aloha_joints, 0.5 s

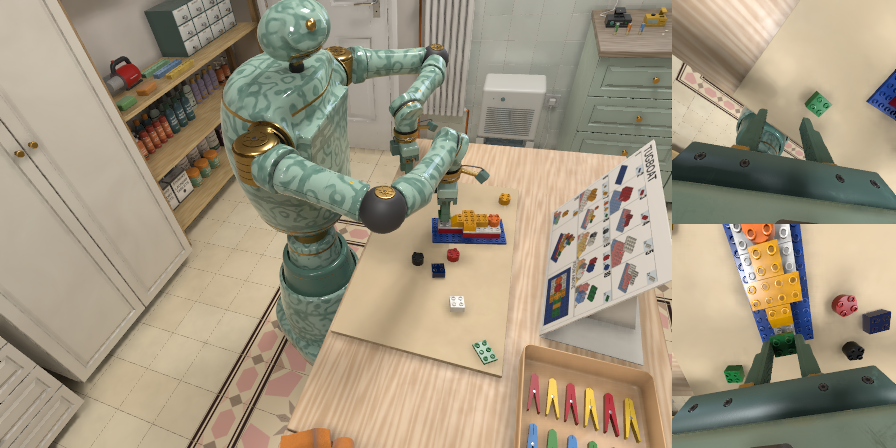R joints 91 17 -93 97 115 -103 99, 453 -29 83, 1 0 -100, 23 -97 0, 30. L joints 89 38 -95 137 111 -106 -19, 311 121 86, 0 -1 -100, 48 -88 1, 46. Torso joints 324. Base. Camera 559 -859 834, -34 65 -68, 93 36 -13
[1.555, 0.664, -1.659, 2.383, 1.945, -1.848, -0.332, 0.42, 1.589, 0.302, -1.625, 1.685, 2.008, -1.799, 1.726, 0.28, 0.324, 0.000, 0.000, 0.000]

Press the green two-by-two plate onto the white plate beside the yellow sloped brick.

[1.555, 0.664, -1.659, 2.383, 1.945, -1.848, -0.331, 0.42, 1.580, 0.307, -1.629, 1.686, 1.996, -1.791, 1.733, 0.19, 0.324, 0.000, 0.000, 0.000]
